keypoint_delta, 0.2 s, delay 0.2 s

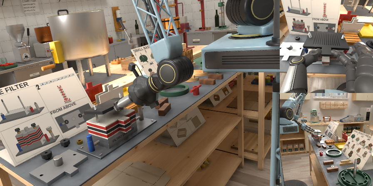R -104 312 871, -67 50 55, 64 1 77, 25, tips 0 -25 175, 30 95 176, 0 23 177, -30 95 176. Base. Camera 472, -4 30 95, 99 13 0

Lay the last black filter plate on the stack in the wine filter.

R499508501511502511492501488t500520493i500499500m500469487 B500500500
